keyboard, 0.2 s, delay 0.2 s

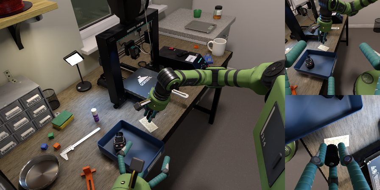R -15 639 596, -33 94 13, -84 -35 41, 26. L -24 466 289, 30 24 92, 93 -30 -22, 102. Camera 1511, -5 65 75, 100 7 0

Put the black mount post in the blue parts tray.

R> a17 f10 s20 k3 e9 l6 x8
